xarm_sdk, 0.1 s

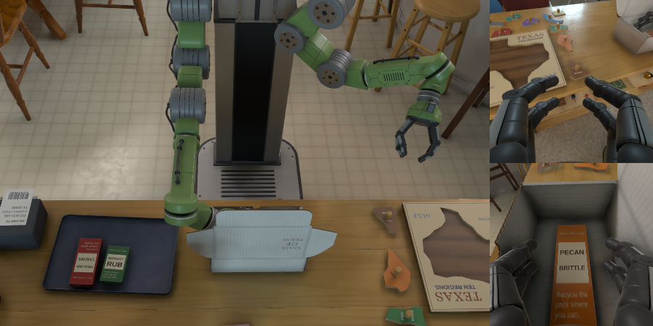R 653 -13 32, 0 79 -61, 100 0 0, 95, tips 18 -56 147, 18 55 147, -18 56 147, -18 -61 146. L 441 418 128, 78 -29 -56, -35 -94 0, 36, tips 18 26 147, 18 -26 147, -18 -26 147, -18 26 147. Base. Camera 1335 -118 1216, -62 5 -78, 3 100 4
right.set_servo_cartesian([652.6, -13.4, 32.0, 179.8, -52.1, 90.0])
right.set_gripper_position(639)
right.move_thumb(18.4, -55.6, 146.6)
right.move_index(18.4, 55.2, 146.6)
right.move_middle(-18.4, 55.5, 146.8)
right.move_ring(-18.4, -61.2, 145.8)
left.set_servo_cartesian([440.6, 417.9, 128.4, -179.8, -55.9, -20.4])
left.set_gripper_position(241)
left.move_thumb(18.4, 25.9, 146.7)
left.move_index(18.4, -25.9, 146.8)
left.move_middle(-18.4, -25.8, 146.8)
left.move_ring(-18.4, 25.8, 146.8)
base.move(0.0, 0.0, 0.0)

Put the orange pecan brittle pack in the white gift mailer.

right.set_servo_cartesian([652.1, -16.3, 59.0, 179.7, -52.1, 90.1])
right.move_thumb(18.4, -55.8, 146.5)
right.move_index(18.4, 55.6, 146.5)
right.move_middle(-18.4, 55.6, 146.8)
right.move_ring(-18.4, -56.1, 146.9)
left.set_servo_cartesian([440.6, 418.2, 128.3, -179.8, -55.9, -20.4])
left.set_gripper_position(242)
left.move_thumb(18.4, 25.4, 146.2)
left.move_index(18.4, -26.1, 146.9)
left.move_middle(-18.4, -26.1, 146.9)
left.move_ring(-18.4, 26.1, 146.9)
base.move(0.0, 0.1, 0.0)
